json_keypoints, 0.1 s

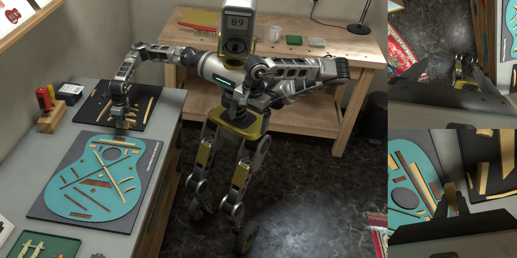R 357 -392 80, -2 0 -100, -89 -46 1, 21. L 341 265 425, 0 0 -100, 0 -100 0, 110. Base. Camera 1200 730 1181, -60 -48 -64, -65 76 3
{"right": {"points": [358.7, -391.6, 199.9, 374.9, -382.1, 79.7, 338.6, -401.2, 80.2]}, "left": {"points": [341.0, 265.4, 545.1, 341.2, 200.4, 425.1, 341.1, 330.4, 425.1]}, "base": [0.0, 0.0, 0.000]}

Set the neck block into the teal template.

{"right": {"points": [396.6, -373.7, 183.8, 399.4, -370.2, 63.4, 382.1, -380.1, 64.4]}, "left": {"points": [341.4, 265.5, 544.9, 341.5, 200.5, 424.9, 341.3, 330.5, 424.9]}}
